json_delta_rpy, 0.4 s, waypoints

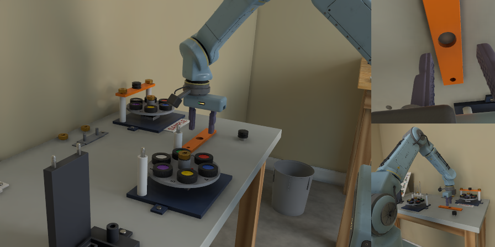R 594 -4 42, 0 0 -100, -100 -3 0, 42. Base. Camera 224 867 367, 39 -86 -32, -90 -43 5

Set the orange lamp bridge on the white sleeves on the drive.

{"arm": {"position": {"x": 0.4, "y": -2.5, "z": -27.0}, "rotation": {"roll": -0.3, "pitch": 0.0, "yaw": -0.3}}, "base": {"forward": -0.2, "left": 0.0, "turn_left": 0.0}}
